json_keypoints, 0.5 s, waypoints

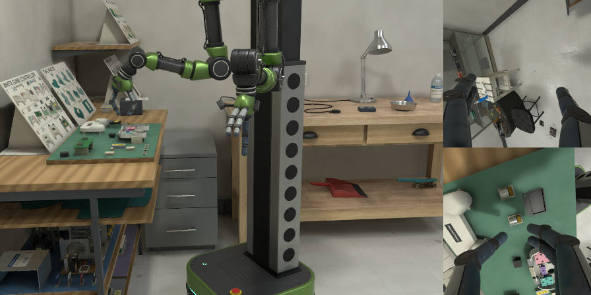R 416 -334 97, 0 1 -100, -80 60 1, 32, tips 0 -25 146, 12 24 146, -12 24 147. L 346 470 131, 43 40 -81, -60 -54 -59, 126, tips 0 75 145, 12 -74 147, -12 -74 147. Base. Camera 1059 1621 474, -48 -84 -26, -87 50 -1
{"right": {"points": [415.7, -335.4, 217.5, 436.3, -349.3, 97.3, 394.9, -318.1, 97.7], "thumb": [0.0, -24.7, 145.9], "index": [11.5, 24.3, 146.5], "middle": [-11.5, 24.3, 146.6]}, "left": {"points": [293.7, 421.9, 227.5, 301.5, 430.8, 87.5, 389.5, 509.5, 173.7], "thumb": [0.0, 75.2, 145.4], "index": [11.5, -74.1, 146.5], "middle": [-11.5, -74.1, 146.5]}, "base": [0.0, 0.0, 0.000]}

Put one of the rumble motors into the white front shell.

{"right": {"points": [390.1, -395.2, 174.5, 408.4, -412.4, 54.3, 370.4, -376.8, 54.7], "thumb": [0.0, -24.8, 145.8], "index": [11.5, 24.5, 146.4], "middle": [-11.5, 24.5, 146.5]}, "left": {"points": [294.0, 421.9, 227.5, 301.7, 430.7, 87.6, 389.7, 509.4, 173.7]}, "base": [0.0, 0.2, 0.000]}
